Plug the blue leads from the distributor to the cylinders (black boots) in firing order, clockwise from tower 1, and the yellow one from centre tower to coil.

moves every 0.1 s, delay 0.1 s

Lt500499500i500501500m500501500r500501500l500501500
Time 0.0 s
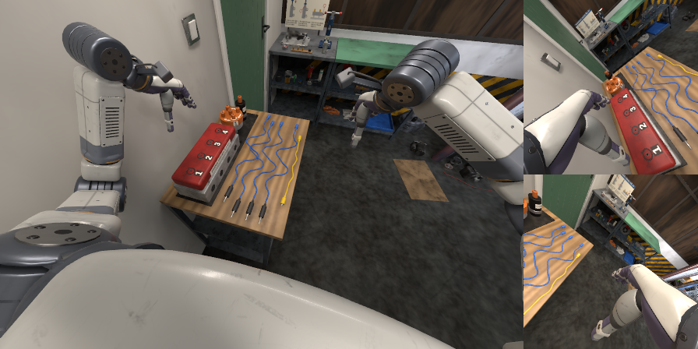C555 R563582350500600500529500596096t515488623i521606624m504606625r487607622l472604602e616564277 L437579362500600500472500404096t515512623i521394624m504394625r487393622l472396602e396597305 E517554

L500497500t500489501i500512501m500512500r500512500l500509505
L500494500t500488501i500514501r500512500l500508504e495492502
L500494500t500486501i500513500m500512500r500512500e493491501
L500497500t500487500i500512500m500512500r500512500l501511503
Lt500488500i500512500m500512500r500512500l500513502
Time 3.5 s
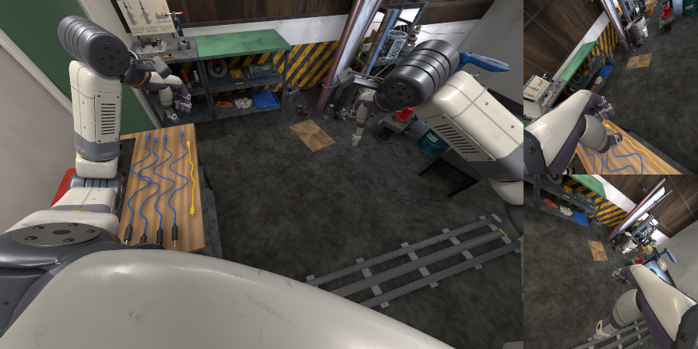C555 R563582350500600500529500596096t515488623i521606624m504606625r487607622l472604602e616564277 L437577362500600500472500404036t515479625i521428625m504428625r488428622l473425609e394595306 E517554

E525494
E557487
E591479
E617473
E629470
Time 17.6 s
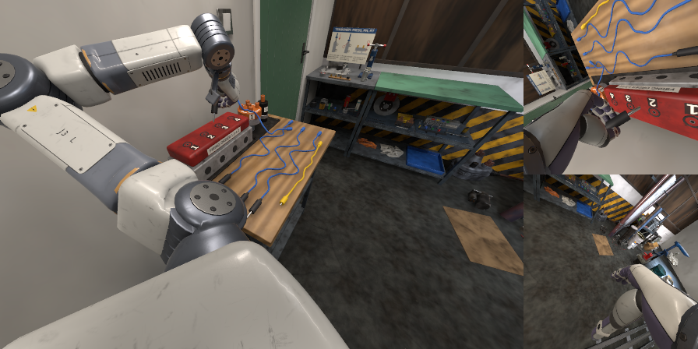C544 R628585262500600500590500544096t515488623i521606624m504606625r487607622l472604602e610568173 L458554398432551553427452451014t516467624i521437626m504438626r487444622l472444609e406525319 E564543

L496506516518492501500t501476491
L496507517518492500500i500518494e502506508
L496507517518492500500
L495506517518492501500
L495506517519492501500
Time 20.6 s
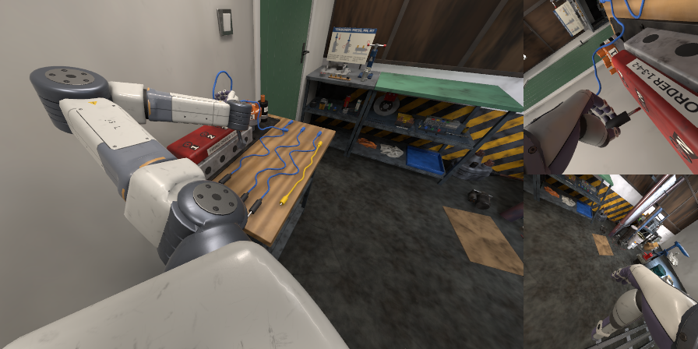C544 R628585262500600500590500544096t515488623i521606624m504606625r487607622l472604602e610568173 L453567415416518551448494415015t516467625i521437627m504438626r487444621l472444609e412531333 E564543

hold
hold
hold
hold
hold
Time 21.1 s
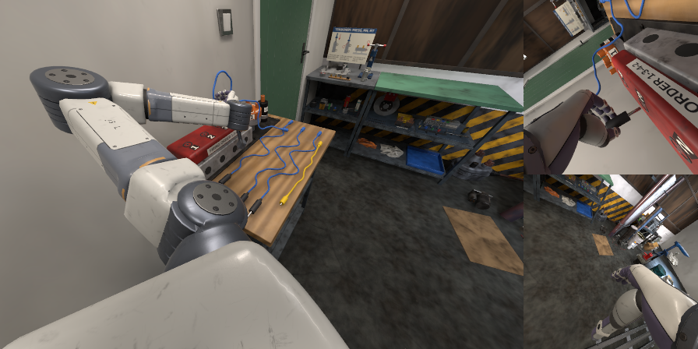C544 R628585262500600500590500544096t515488623i521606624m504606625r487607622l472604602e610568173 L453567415416518551448494415015t516467625i521437627m504438626r487444621l472444609e412531333 E564543

L500504500501499499500
L500507500503499499500
L500508501
L499505502
L499505501
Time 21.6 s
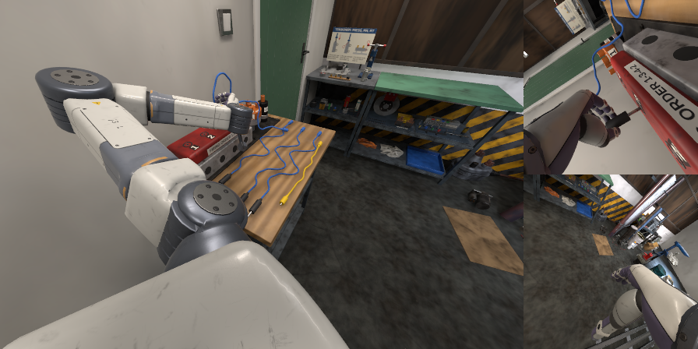C544 R628585262500600500590500544096t515488623i521606624m504606625r487607622l472604602e610568173 L453570416415517550448496414015t516467625i521437627m504438626r487444621l472444609e413531334 E564543

L500505500
hold
hold
hold
L500505499t502470488i499520493m500509497r501503499
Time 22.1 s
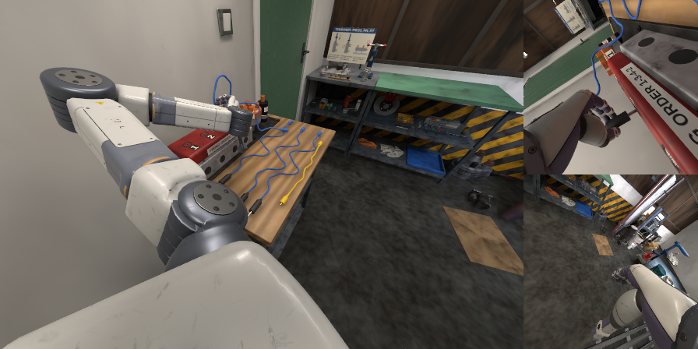C544 R628585262500600500590500544096t515488623i521606624m504606625r487607622l472604602e610568173 L453571416415517550448496414015t516467625i521437627m504438626r487444621l472444609e413531335 E564543

L500511499t503463483i499524491m500511496r501504499
L500514500500500499500t504463482i499525490m501512495
L499516500t505458478i498527488m501513494r501505498
L499516500498500499500t506454474i494530487m501515494r501506498
L499518500497500499500t507450469i493531485m501516493r501507497l501501500
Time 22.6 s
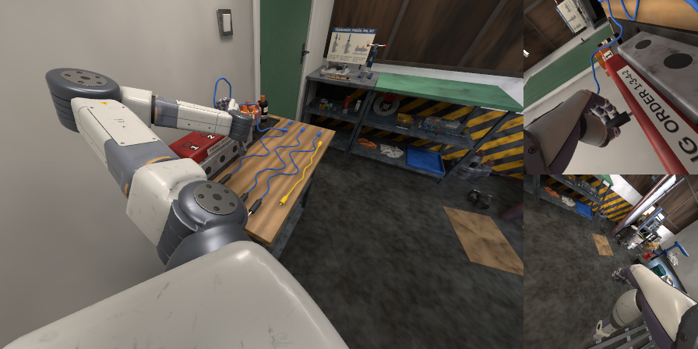C544 R628585262500600500590500544096t515488623i521606624m504606625r487607622l472604602e610568174 L453575416415517551449498414014t514467625i523438627m504438626r488444622l472444609e414532337 E564543

L499519501497500499500i499533484r501507497
L499521501m501517492
L499517501497500499500
L499512500
hold
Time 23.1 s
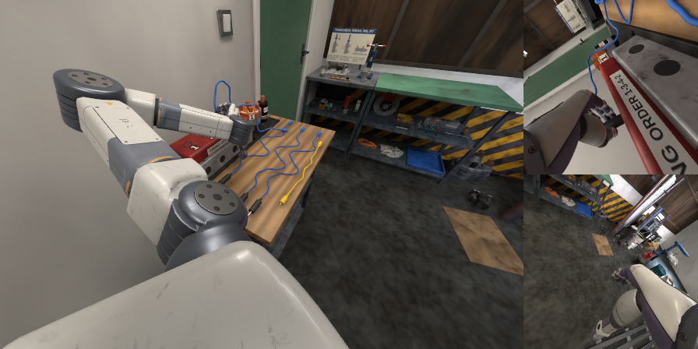C544 R628586262500600500590500544096t515488623i521606624m504606625r487607622l472604602e610568174 L453578416416518550449498414014t511466624i520437627m505437626r487443622l473445609e415533338 E564543

hold
L500503500498500501500
L501496499498500502500e498501498
L501495499
hold
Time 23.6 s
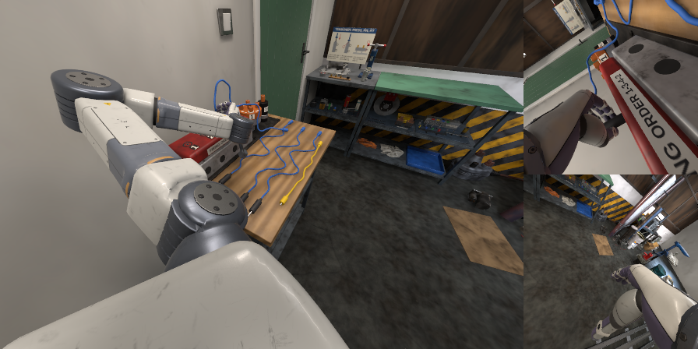C544 R628585262500600500590500544096t515488623i521606624m504606625r487607622l472604602e610568173 L453577415415518550449496414014t513466624i521437627m505438626r488444622l473445609e414533336 E564543

L500496499501500500500
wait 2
L500499500t509451471i499531486
L500500500500500500500t506463482i499524490m499511495r500501498l499496500
Lt503490496i500505497m499499498r500495500l499488501
Lt502510500i500492499m499491499r499485500l499483500
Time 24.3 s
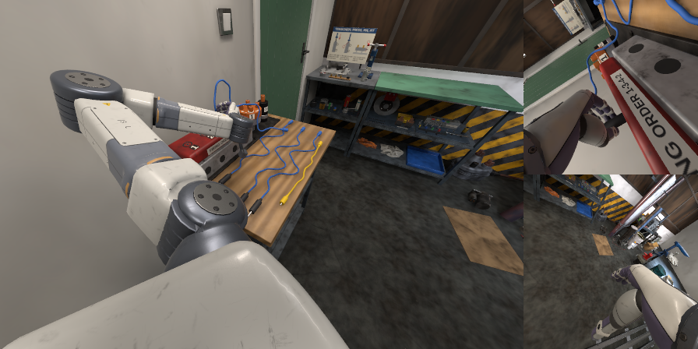C544 R628585262500600500590500544096t515488623i521606624m504606625r487607622l472604602e610568173 L453577416415518550449496414014t513466624i521437627m504437626r488443621l472443609e414533337 E564543

Lt502513500i500491498m500491499r500486500l500486500
L502500499t501514500i500491499m500492500r500489500l501492499
L509499494t500507500i500496500m500497500r500496500l501496499
L518497489499500500500t500501500r500499500
L524496487i500501500l500499500
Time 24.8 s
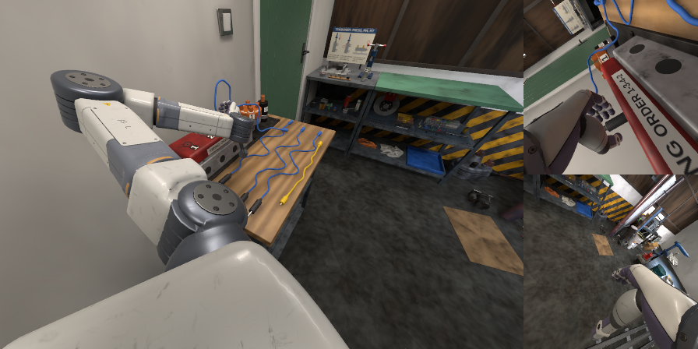C544 R628585262500600500590500544096t515488623i521606624m504606625r487607622l472604602e610568173 L455577414415518550448496414038t515480624i521427625m504427625r487427622l473426609e415534338 E564543

L528499488499501499500i500501500
L533505491497504496500
L539512495496508492500
L545516497495509490500
L548517498494509489500
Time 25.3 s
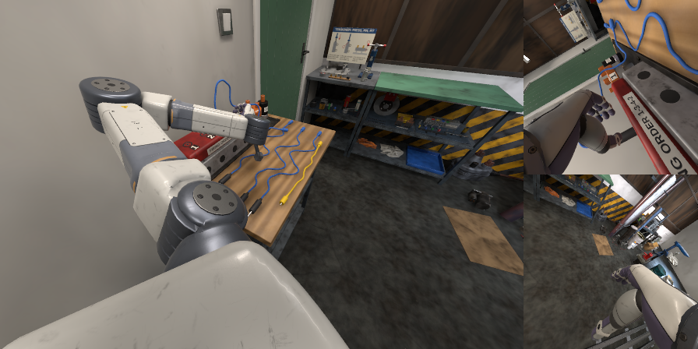C544 R628585262500600500590500544096t515488623i521606624m504606625r487607622l472604602e610568173 L473579410421527555442497419036t515479624i521428625m504427625r487427622l472426609e422539346 E564543

L548514504493506487500
L543509510493501486500
L530501516494495487500
L519496519495491489500
L510493519496489491500
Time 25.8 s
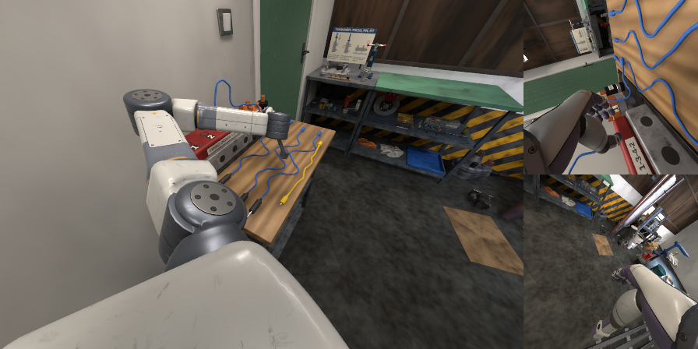C544 R628585262500600500590500544096t515488623i521606624m504606625r487607622l472604602e610568173 L494585414431550552440501420036t515479624i521428625m504427625r487427622l472426609e433548356 E564543

L507493519496489492500
L508495522497488491500
L511497525498487489500
L515501527498486487500
L517503528499487486500
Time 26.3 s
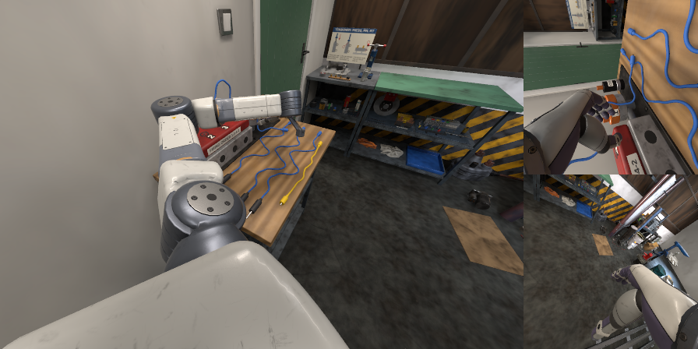C544 R628585262500600500590500544096t515488623i521606624m504606625r487607622l472604602e610568173 L499583425432565533460505408036t515479624i521428625m504427625r487427622l472426609e445554362 E564543

L518506528500488486500
L519508527500488485500
L520510527501488485500
L521511527501488485500e530507506
L522512527501489485500e531505505
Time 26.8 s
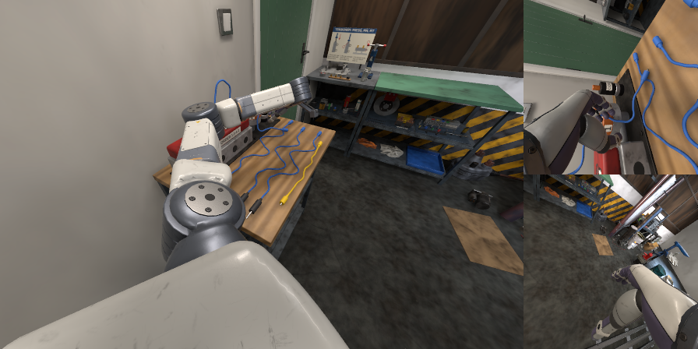C544 R628585262500600500590500544096t515488623i521606624m504606625r487607622l472604602e610568173 L510588439446582518485511402036t515479624i521428625m504427625r487427622l472426609e462559366 E564543

L522512527502489484500
L522513526502489484500
L522513527502489484500
L522513527502489484500
L521513526502490485500
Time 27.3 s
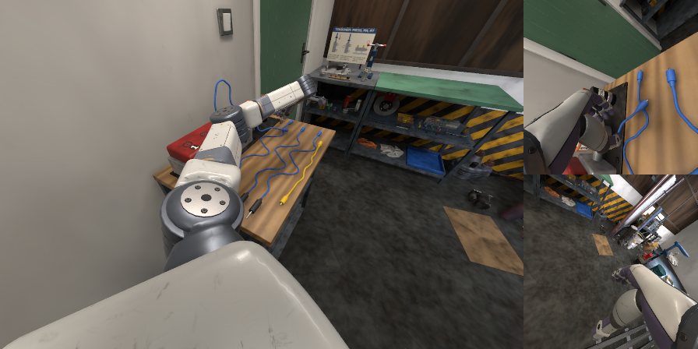C544 R628585262500600500590500544096t515488623i521606624m504606625r487607622l472604602e610568173 L522595453469594510510514401036t515479624i521428625m504427625r487427622l472426609e481562368 E564543

L517510521502492488500
L513507516502493491500
L507504509501496495500
hold
hold
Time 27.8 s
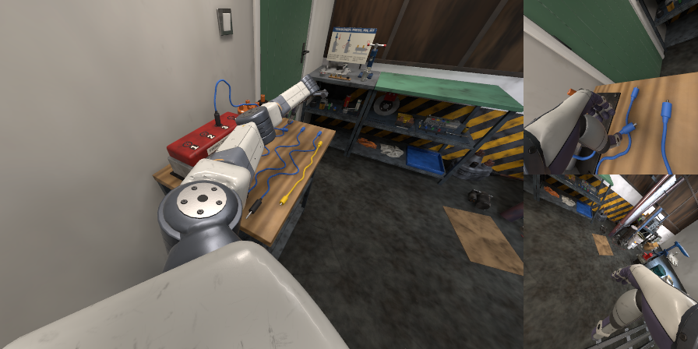C544 R628585262500600500590500544096t515488623i521606624m504606625r487607622l472604602e610568173 L529599461484598509524512404036t515479624i521428625m504427625r487427622l472426609e494561366 E564543

hold
hold
hold
L499510500502500500500t500497500i500502500m500501500r500502500l500502500
L498519500504500501500t501487497i500507498m500503499
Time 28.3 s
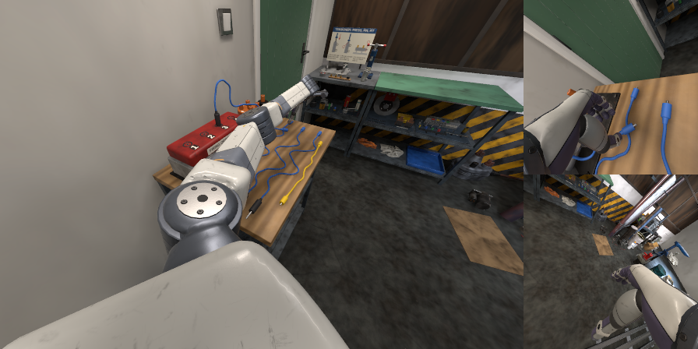C544 R628585262500600500590500544096t515488623i521606624m504606625r487607622l472604602e610568173 L529599461484598509524513404036t515478624i521428625m504427625r487428622l472426609e493562366 E564543

L498526501505501502500t500495500i500503500m500501500r500502500l500502500
L499526501504501502500t501486496i500508498m500505499
L498522501503500501500t500501501i500499501m500500501
L498516501t499507502i500497501m500501501
L498514501
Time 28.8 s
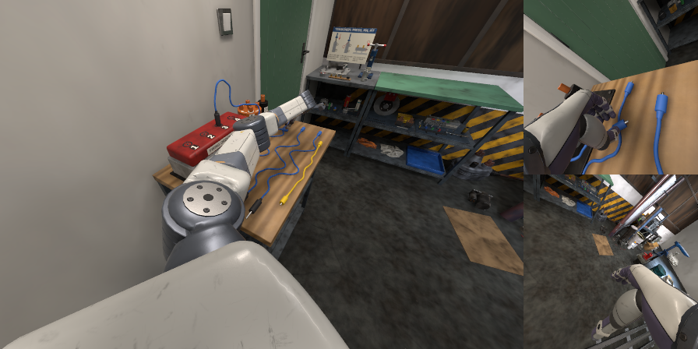C544 R628585262500600500590500544096t515488623i521606624m504606625r487607622l472604602e610568173 L528611462481597516523520405020t516468623i521434625m504431625r487430622l472428609e490568366 E564543

L499513501
L500509501t500502500
hold
hold
Lt501496500i500505500m500506500r500505500l500505500
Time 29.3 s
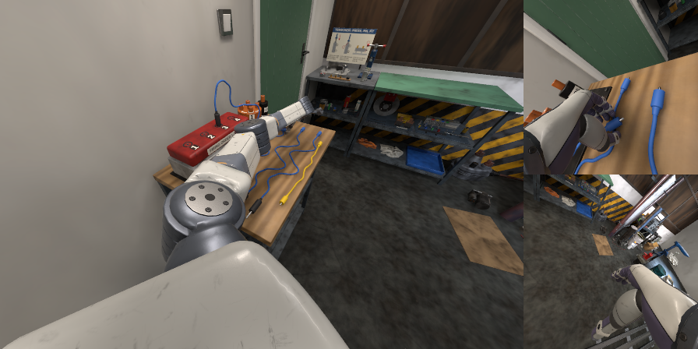C544 R628585262500600500590500544096t515488623i521606624m504606625r487607622l472604602e610568174 L528615463482597516523520405029t514475624i521431625m504431626r487430622l472428609e490569366 E564543

hold
Li500506500m500506500r500505500l500505500
Lt501496500i500506500m500506500r500505500l500505500
Lt501496500i500506500m500506500r500505500l500505500
Li500506499m500506499r500505500l500505500
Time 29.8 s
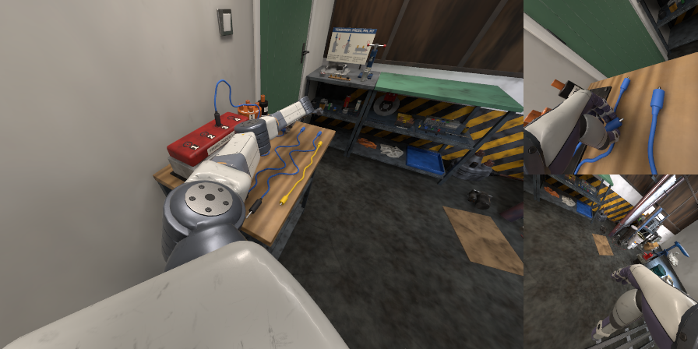C544 R628585262500600500590500544096t515488623i521606624m504606625r487607622l472604602e610568174 L528615463482597516523520405016t514470624i521439626m504440626r487438622l472436609e490569366 E564543

Lt501500500i500502499m500502499r500508500l500508500
Lt502488497i500506498m500504498
Lt503476491i499512496m500506497
Lt504468487i499516494m500509496
Lt504470487i499517493
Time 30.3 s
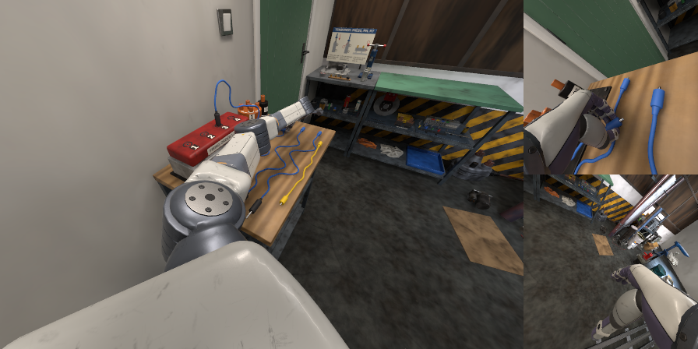C544 R628585262500600500590500544096t515488623i521606624m504606625r487607622l472604602e610568174 L528615463482597516523520405012t515467624i521440626m504441626r487445622l472444609e490569366 E564543

Lt504470487i499519492m501511495r501505498l500501500
Ll500502500
hold
hold
hold
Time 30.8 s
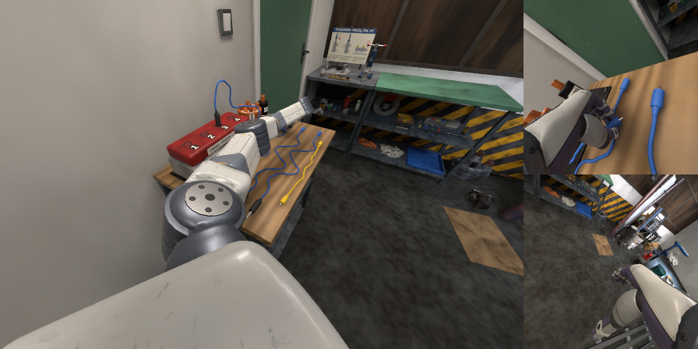C544 R628585262500600500590500544096t515488623i521606624m504606625r487607622l472604602e610568174 L528615463482597516523521405011t516467624i520440625m504441626r488447621l472446609e490569366 E564543

L501490499
L502478498
L502469498500500501500
L502465497500501503500e500484503
L501462496499502506500
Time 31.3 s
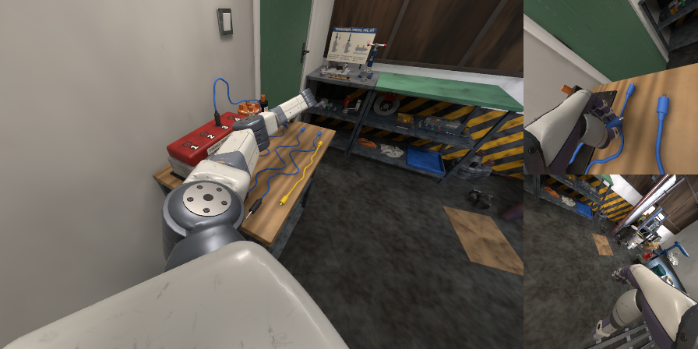C544 R628585262500600500590500544096t515488623i521606624m504606625r487607622l472604602e610568173 L529604462480597516522521405011t517467624i520440625m504442625r488448621l472446609e489565366 E564543

L500460495498503509500
L499455494498504512500
L499448493497504516500
L498445493497505518500
L498446493497505518500
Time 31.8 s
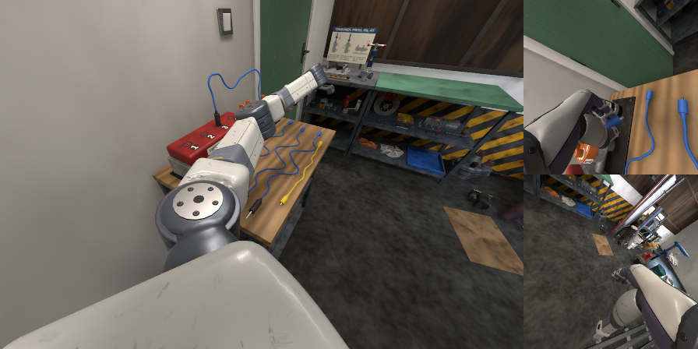C544 R628585262500600500590500544096t515488623i521606624m504606625r487607622l472604602e610568173 L528579458459590514510520403010t517466623i520440625m504443625r488449620l472446609e495554366 E564543

L495449493497505518500
L493452494497505518500
L488459495497505518500
L484467497497505519500
L478477499497506519500
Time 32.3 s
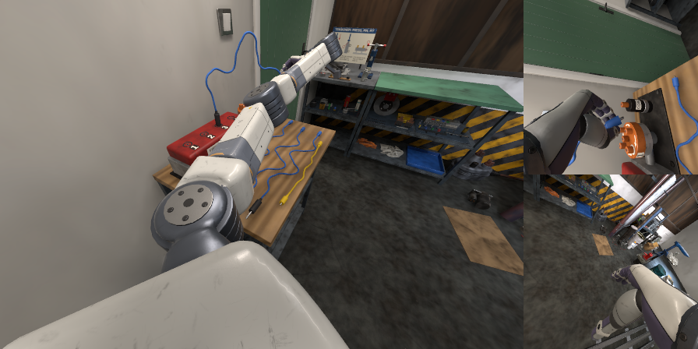C544 R628585262500600500590500544096t515488623i521606624m504606625r487607622l472604602e610568174 L521555456433573515495515401010t517466623i520440625m504443625r488450620l472446609e500544365 E564543

L473485501497506518500e477498506
L466494503497505518500
L462500504497505519500
L459509506497505518500
L454515507497505519500
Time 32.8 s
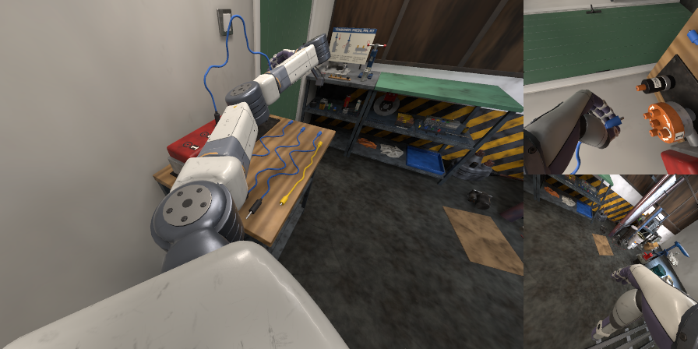C544 R628585262500600500590500544096t515488623i521606624m504606625r487607622l472604602e610568173 L503551457414548519481506402010t517466623i520440625m504443625r488450620l472446609e483547368 E564543

L451519508497505518500
L450521508497505518500
L454519507497505516500
L460517506497505514500
L469513504498504511500
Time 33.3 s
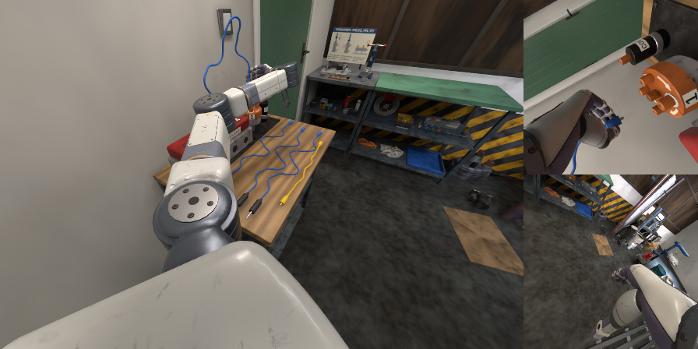C544 R628585262500600500590500544096t515488623i521606624m504606625r487607622l472604602e610568173 L478560461406521526472493404010t517466623i520440625m504443625r488450620l472446609e461553367 E564543

L479509503499502508500
L490504502499501504500
L497501501
L500500500
hold
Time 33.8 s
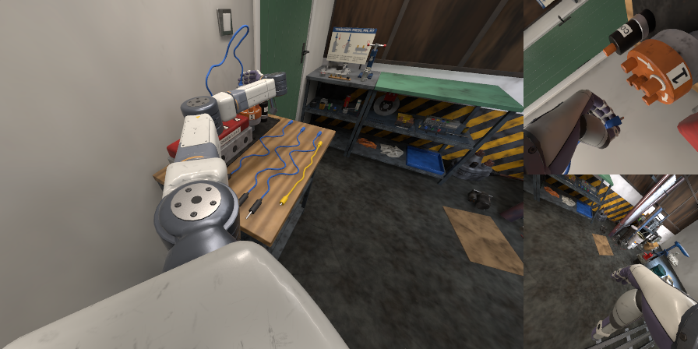C544 R628585262500600500590500544096t515488623i521606624m504606625r487607622l472604602e610568173 L472562462405514528471490405010t517466623i520440625m504443625r488450620l472446609e457554366 E564543

hold
L500510500502499496500
L500521499503499493500
L500526499504499492500
L500525499504498492500
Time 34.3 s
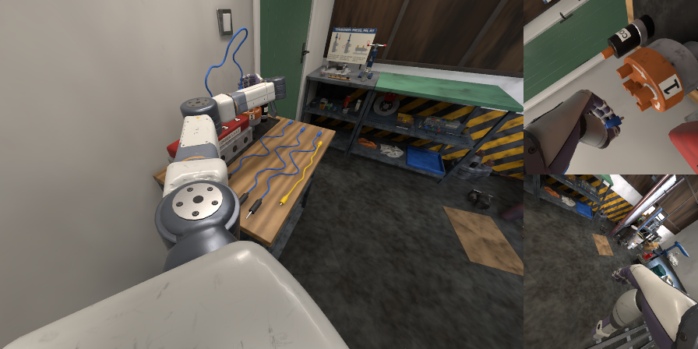C544 R628585262500600500590500544096t515488623i521606624m504606625r487607622l472604602e610568173 L473569462406521527471496404010t517466623i520440625m504443625r488450620l472446609e456555365 E564543

L499520500502499494500
L499514500
L498508501500500499500
L498504501500500499500
L499506501
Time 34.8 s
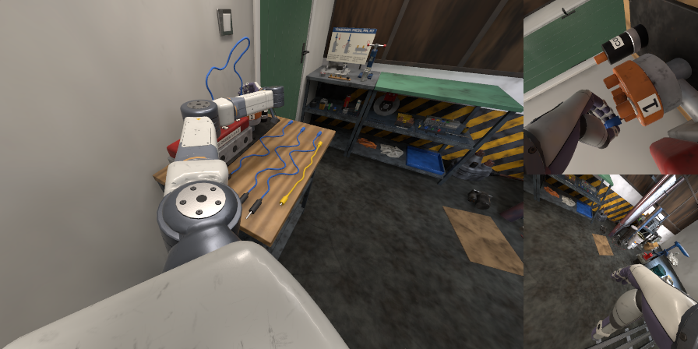C544 R628585262500600500590500544096t515488623i521606624m504606625r487607622l472604602e610568174 L472576462407525527472499404009t516465623i520439626m504443625r488450620l472446609e455556365 E564543

L499508501499500498500
hold
L499506501
hold
hold
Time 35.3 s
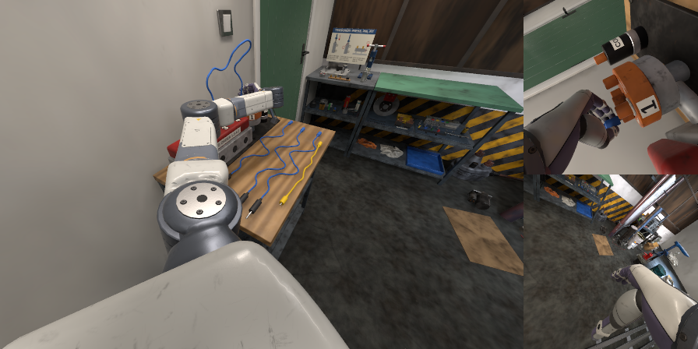C544 R628585262500600500590500544096t515488623i521606624m504606625r487607622l472604602e610568174 L472577462408527527472500404009t515465623i519439626m504442625r488450620l472446609e455556366 E564543

hold
Lt505467484i500524491m501512495r500501500l501501500
L499506501500500500500t506458476i500529487m501515493r500502499
L499508501502500499500t507457474i502530486r500503499
L499510502504500497500t508457474i503531486m501516492l500502500
L499511502t508457473i500532485
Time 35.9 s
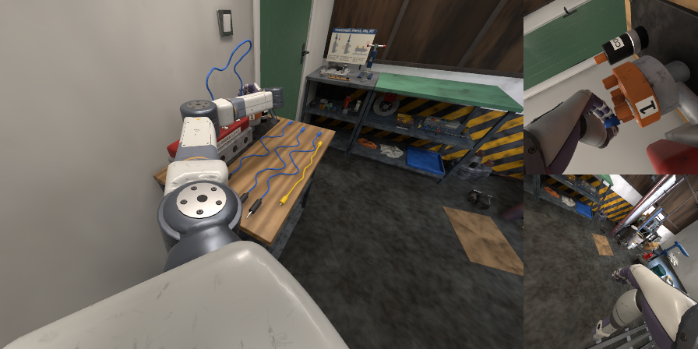C544 R628585262500600500590500544096t515488623i521606624m504606625r487607622l472604602e610568174 L472577462408527528472503404008t514463623i519439626m504443626r488451620l472446610e454556366 E564543

Lm502517492
Lt508456473i500533485r501503499l501502499
hold
Ll501504499
hold
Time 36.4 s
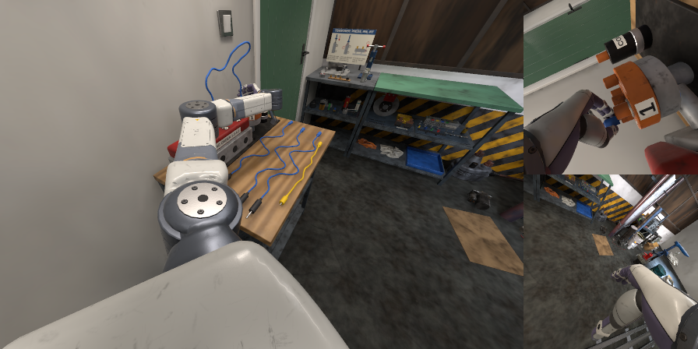C544 R628585262500600500590500544096t515488623i521606624m504606625r487607622l472604602e610568174 L471577463408528528472506404006t514462622i521439627m508443626r488451620l472447609e454556366 E564543

hold
hold
L502514503502500497500
L503518503505500494500
hold
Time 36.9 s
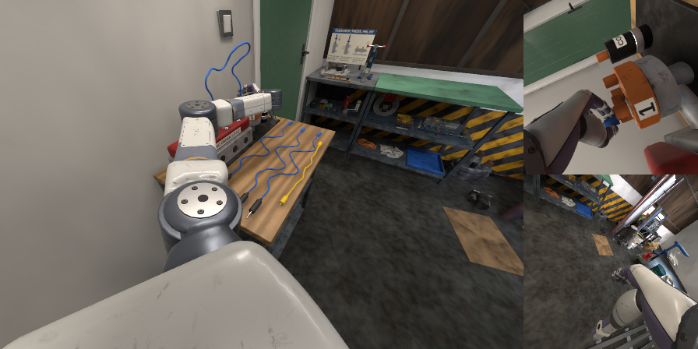C543 R628585262500600500590500544096t515488623i521606624m504606625r487607622l472604602e610568175 L471578463409529528473510404004t512461622i521440627m508444626r489452620l471449609e454556366 E564543

L505514503500501498500
hold
L506511502
L506510502498501501500
L507507502495501503500
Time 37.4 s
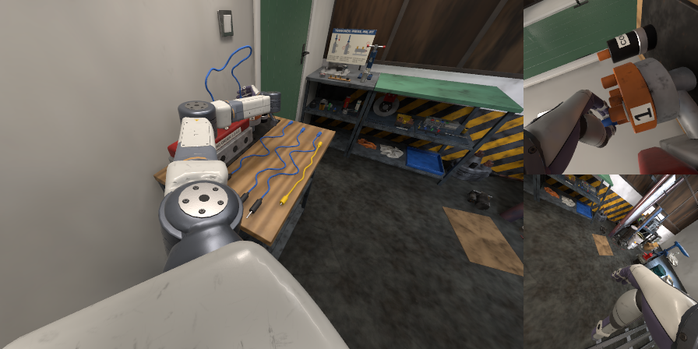C544 R628585262500600500590500544096t515488623i521606624m504606625r487607622l472604602e610568174 L471579463409531529474513404003t511461622i521441626m508445626r489452620l470448610e454556366 E564543

L507503501493501506500
L507500500492501507500
L507497499493501507500
L507497499496501505500
hold
